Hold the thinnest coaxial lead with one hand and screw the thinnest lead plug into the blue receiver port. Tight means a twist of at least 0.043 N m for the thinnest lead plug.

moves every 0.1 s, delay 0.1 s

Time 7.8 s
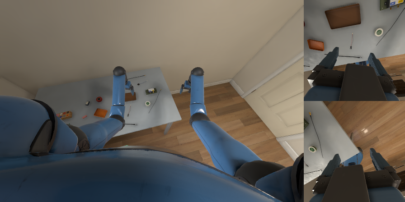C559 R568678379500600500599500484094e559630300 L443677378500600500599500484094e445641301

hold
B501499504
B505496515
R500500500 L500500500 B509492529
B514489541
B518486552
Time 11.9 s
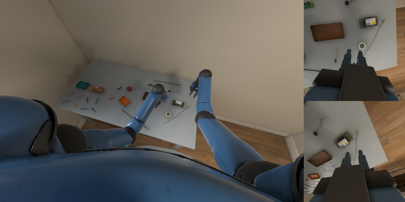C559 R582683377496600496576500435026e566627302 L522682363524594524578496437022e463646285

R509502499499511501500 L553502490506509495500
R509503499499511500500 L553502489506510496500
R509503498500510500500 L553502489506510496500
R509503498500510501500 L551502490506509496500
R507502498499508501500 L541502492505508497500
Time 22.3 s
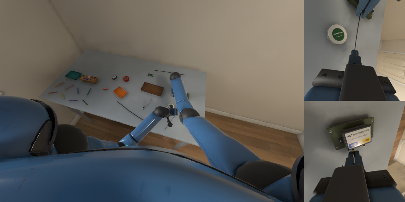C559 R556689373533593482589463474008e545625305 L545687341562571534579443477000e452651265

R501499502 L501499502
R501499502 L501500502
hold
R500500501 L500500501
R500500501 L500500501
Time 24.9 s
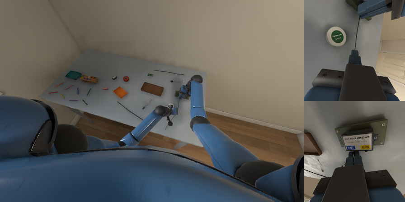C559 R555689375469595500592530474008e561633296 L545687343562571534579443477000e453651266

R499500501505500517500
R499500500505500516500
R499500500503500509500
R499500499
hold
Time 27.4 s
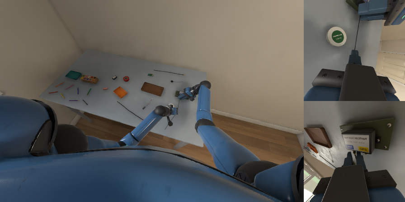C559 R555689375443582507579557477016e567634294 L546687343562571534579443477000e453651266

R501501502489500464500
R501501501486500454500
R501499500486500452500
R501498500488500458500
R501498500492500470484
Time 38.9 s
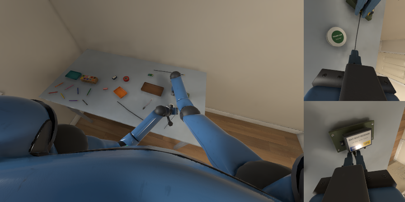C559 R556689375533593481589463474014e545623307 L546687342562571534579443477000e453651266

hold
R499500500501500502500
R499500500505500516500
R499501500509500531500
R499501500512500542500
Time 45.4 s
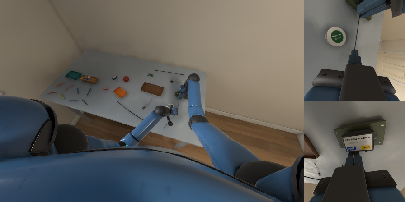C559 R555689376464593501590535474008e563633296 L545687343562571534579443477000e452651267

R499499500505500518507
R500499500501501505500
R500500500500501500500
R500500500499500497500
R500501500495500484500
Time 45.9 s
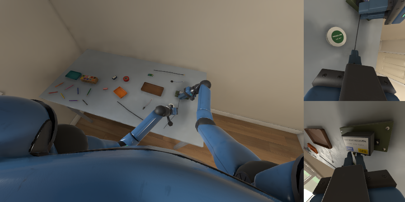C559 R555689375443582507579557477015e567633295 L546687343562571534579443477000e453651266

R501501500491500469500
R500501499487500458500
R500499499485500452500
R501499499487500455500
R501498500490500464485
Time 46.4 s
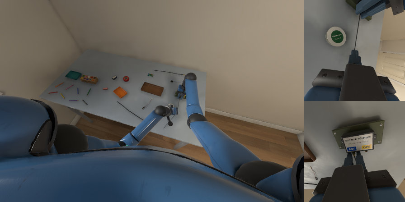C559 R556690375499600490596498472015e554629301 L546687343562571534579443477000e453651267

R501498500494499479500
hold
hold
hold
hold
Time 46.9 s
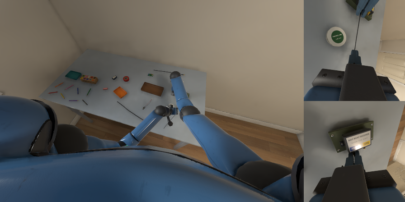C559 R556689375533593482589463475008e545623308 L546687343562571534579443477000e453651266

R500500499501500503500
R499500499505501516500
R499501500509501530500
R499501499512500542500
R498501500514500547500
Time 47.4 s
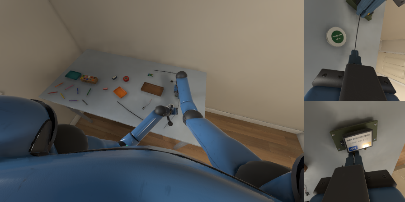C559 R556689375509599488595488472008e551628302 L546687342562571534579443477000e453651266

R498500500513500543500
R499500500510500533510
R499500500505500518507
hold
hold
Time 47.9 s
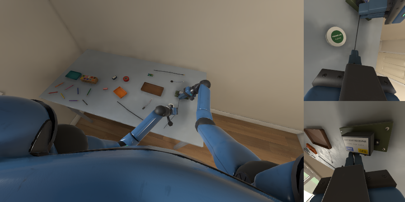C559 R555689376443582507579557477008e567633295 L546687343562571534579443477000e452651266

hold
hold
R501499499499500498500
R501500499495500485500
R500501500491500469500
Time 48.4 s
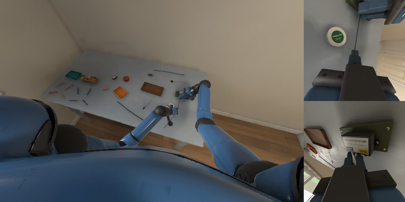C559 R555689375445583507580555477015e567633295 L546687343562571534579443477000e453651266

R500501500487500457500
R501499500486500451500
R501498500487500456500
R501498499490500465485
R501498499494500479500
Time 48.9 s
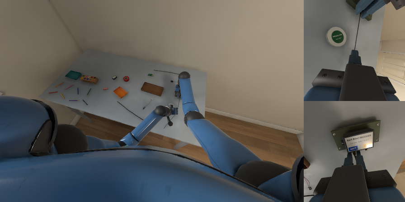C559 R556690375515598486594482473015e550627304 L546687343562571534579443477000e453651266

hold
hold
hold
hold
R500500500501500502500
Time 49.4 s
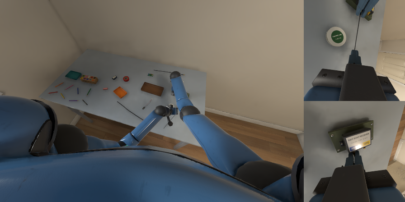C559 R556689375533593481589463474008e545623308 L546687343562571534579443477000e453651266

R499500500505500515500
R499501500509500531500
R499501500512500543500
R499501500514500547500
R499500500513500542500
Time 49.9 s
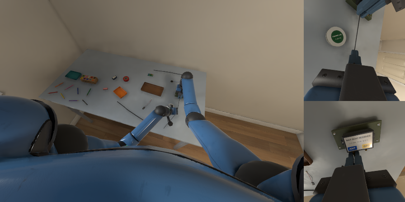C559 R556689376491599493596507472008e556630300 L546687343562571534579443477000e453651267

R499500500510500533510
R499500500506500518507
R499500500502501505500
hold
R500500500
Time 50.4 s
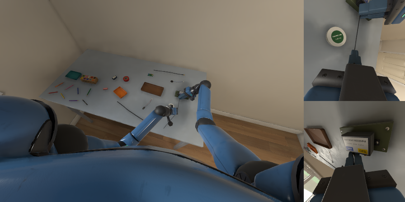C559 R555689375443582508579557477013e567633294 L546687343562571534579443477000e453651266

hold
hold
hold
hold
hold
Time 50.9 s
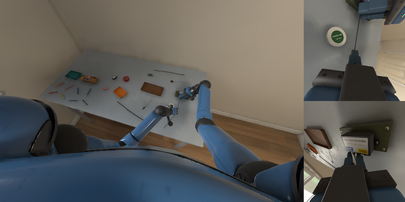C559 R555689375444582508579556477015e567633294 L546687343562571534579443477000e453651266

hold
hold
hold
hold
hold
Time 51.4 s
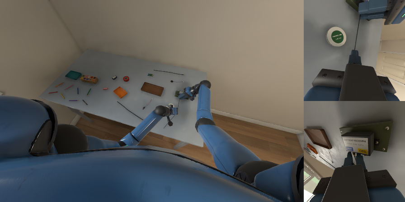C559 R555689376444582508579556477015e567633294 L546687343562571534579443477000e453651266

hold
R500500500495500485500
R500501499490500468500
R500500500487500457500
R501499500485500451500
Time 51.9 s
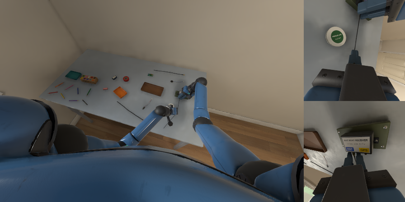C559 R555690375464593501590535474015e561633296 L545687343562571534579443477000e452651266

R501498500486500455500
R501498500490500464485
R501498500495499479500
R500498499498499493500
hold
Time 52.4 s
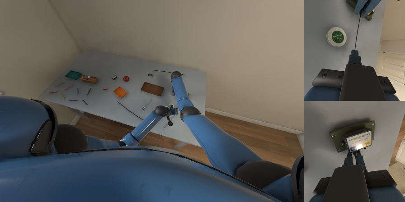C559 R556689375532593482590464474015e546623307 L546687342562571534579443477000e453651266

hold
hold
R500500500501500503500
R499501500505500516500
R499501500509500531500
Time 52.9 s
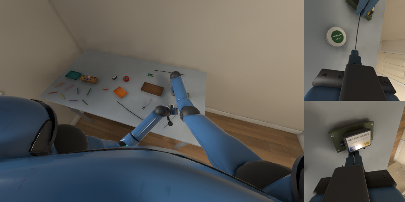C559 R556689375531593482590465474008e546623307 L546687343562571534579443477000e453651266

R498501500512500542500
R498501500514500547500
R498500500513500543500
R499500500510500533510
R499500500505501518507
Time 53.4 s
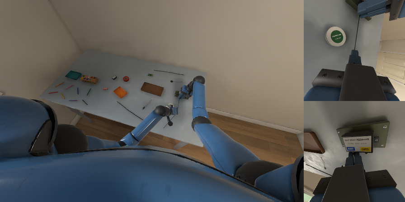C559 R555689376452588505585548476008e565633295 L545687343562571534579443477000e452651267

hold
R499500500500500500500
R500500500499500497500
R501500499495500484500
R501500499491500469500
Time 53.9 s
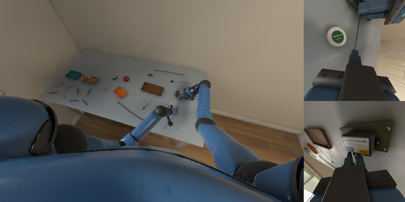C559 R555689376445583507580555477015e567633295 L546687343562571534579443477000e453651266

R500501499487500458500
R501500500486500452500
R501498500487500455500
R501497500489500464485
R501498500494500479500
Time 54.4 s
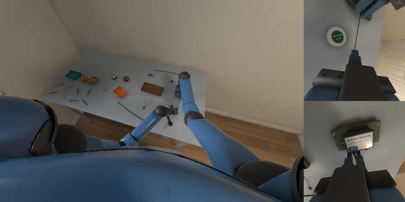C559 R556690375515598486594481473015e550627304 L546687343562571534579443477000e453651266

hold
hold
hold
hold
R499500499501500503500
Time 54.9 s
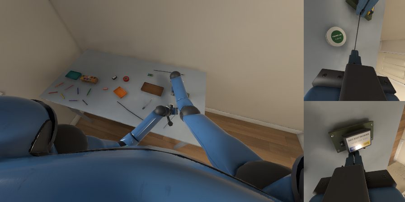C559 R556689376533593482589463474008e545623308 L546687343562571534579443477000e453651266

R499500500504500516500
R499501500509500530500
R498501500513500542500
R498501500514500547500
R498500500513500543500
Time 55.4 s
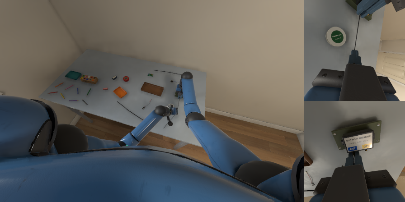C559 R556689376491599493596507472008e556630300 L546687343562571534579443477000e453651267

R499500500510500533510
R499500500505500518507
hold
R499500500500500500500
R500500500499500497500
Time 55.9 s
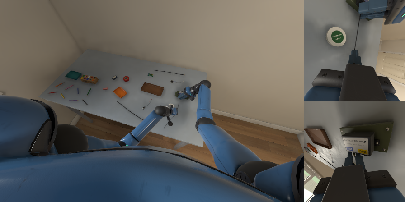C559 R555689376443582507579557477015e567632295 L546687343562571534579443477000e453651266

R501500499495500484500
R501500499491500469500
R500501499488500458500
R500500500486500452500
R501498500487500455500
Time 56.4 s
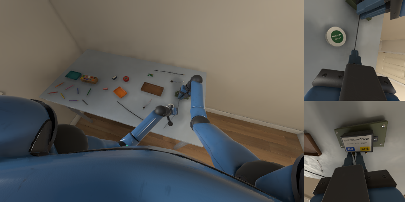C559 R555690375481598496595517473015e558631298 L545687343562571534579443477000e452651267

R501497500489500464485
R501498500494500479500
hold
hold
hold
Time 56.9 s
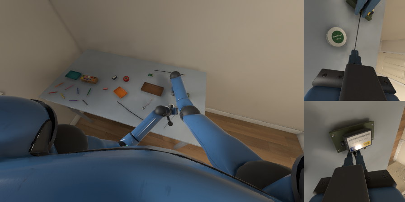C559 R556689375533593481589463474015e545623307 L546687342562571534579443477000e453651266

hold
R499500499501500502500
R499500500504500516500
R499501500509500531500
R498501500513500542500
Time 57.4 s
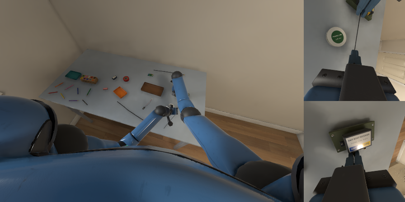C559 R556689375516598486594480473008e552628302 L546687343562571534579443477000e453651266

R498501500514500547500
R498500500513500543500
R499500500510500534510
R499500500505500518507
R499500500501501505500
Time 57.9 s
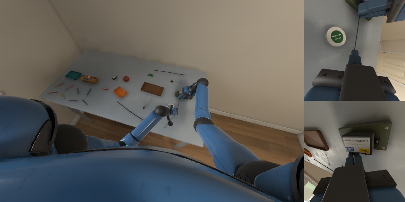C559 R555689376447585506582552477008e566633295 L545687343562571534579443477000e452651267

hold
hold
hold
hold
hold
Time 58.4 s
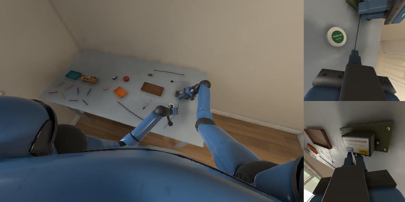C559 R555689376444582507579556477015e567633295 L546687343562571534579443477000e453651266

hold
hold
hold
hold
hold
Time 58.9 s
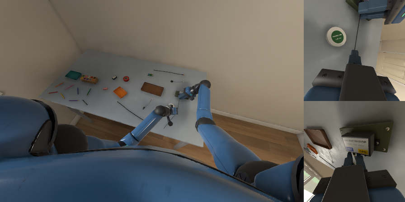C559 R555689376444582507579556477015e567633295 L546687343562571534579443477000e453651266

hold
hold
hold
R500500499496500485500
R501500499491499468500
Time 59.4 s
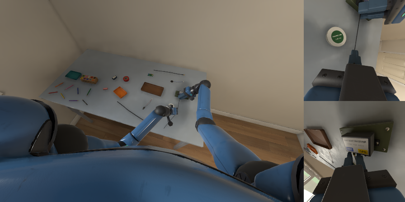C559 R555689376444582507579556477015e567633295 L546687343562571534579443477000e453651266

R501500499487500457500
R501500500485500451500
R501499500486500455500
R501497500490500464485
R501498499495500479500
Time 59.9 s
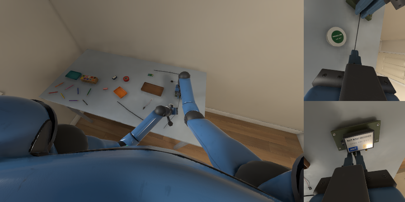C559 R556690375515598486594481473015e550626304 L546687343562571534579443477000e453651266

R500498499
hold
hold
hold
R500500500500500502500
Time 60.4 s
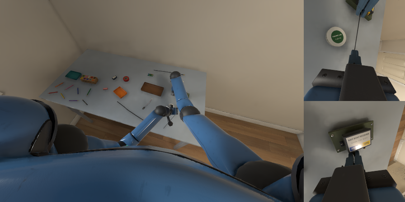C559 R556689375533593482589463474008e545623307 L546687343562571534579443477000e453651266

R500500500504500515500
R499501500509500531500
R499501500513500543500
R499501500514500547500
R499500500513500542500
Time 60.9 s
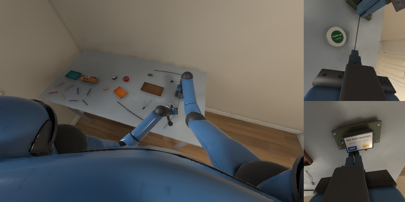C559 R556689376491599493596507472008e556630300 L546687343562571534579443477000e453651267

R499500500510500533510
R499500500506501518508
R499500500502501505500
R499500500500500500500
hold
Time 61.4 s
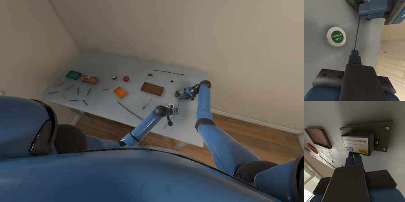C559 R555689376443582508579557477008e567633294 L546687343562571534579443477000e453651266

hold
R501500500499500497500
R501500500495500485500
R501500499491500470500
R500500499487500457500
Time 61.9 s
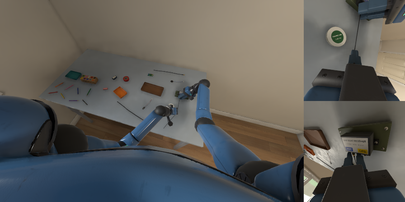C559 R555689376452588504584548476016e565633295 L545687343562571534579443477000e452651266

R500500500485500451500
R501499500487500455500
R501498499490500465484
R501498499494500480500
R501498500498500493500
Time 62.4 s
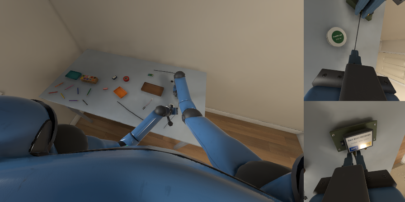C559 R556690375527595483591469474016e547624306 L546687343562571534579443477000e453651266

hold
hold
hold
R500500499501500502500
R499501499505500515500
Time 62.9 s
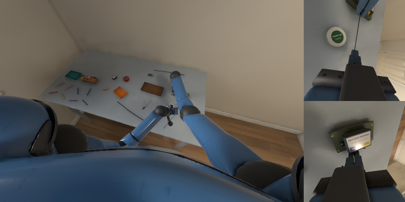C559 R556689375533593481589463474008e545622308 L546687343562571534579443477000e453651266

R499501499509500531500
R499501499512500543500
R499501499514500547500
R498500500513500542500
R499500500510500533510
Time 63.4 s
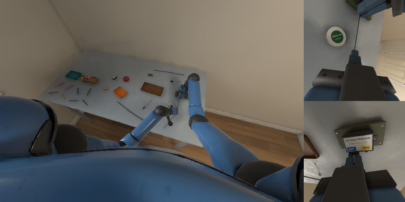C559 R555689376472596499593527474008e560632297 L546687343562571534579443477000e452651267

R499500500505500518507
R499500499501500505500
hold
hold
hold
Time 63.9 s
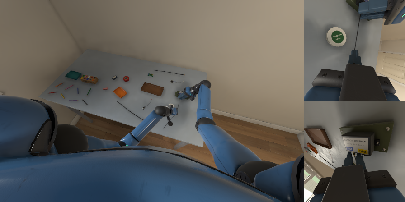C559 R555689375443582507579557477015e567632295 L546687343562571534579443477000e453651266

R501499500500501497500
R501500500496500485500
R500501500490500470500
R500501500487500457500
R501500500486500451500
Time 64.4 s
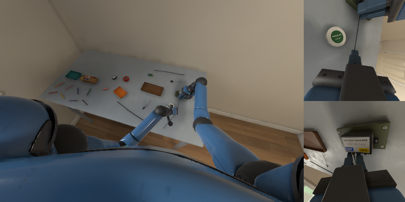C559 R555690376464593501590535474015e562632297 L545687343562571534579443477000e452651267

R501498500487500455500
R501497499489500464485
R501498499494500480500
hold
R501499499500500499500
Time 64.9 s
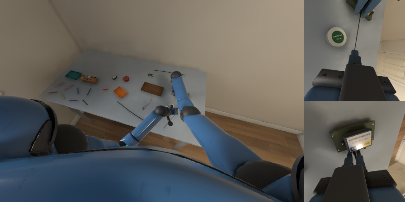C559 R556689375532593481590464474015e546623307 L546687343562571534579443477000e453651266

hold
hold
R500499500501500502500
R499500500505500515500
R499500500509500531500
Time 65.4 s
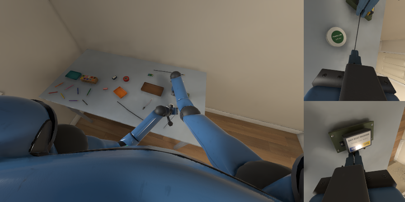C559 R556689375532593482590465474008e546623307 L546687343562571534579443477000e453651266

R499501500512500543500
R498500500514500547500
R499500500513500542500
R499499500510500533510
R499499500506501518507
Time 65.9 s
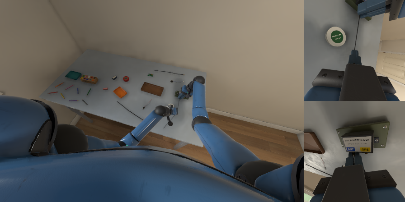C559 R555689376458591503587542475008e563632296 L545687343562571534579443477000e452651267

hold
R500500500500500500500
hold
hold
hold
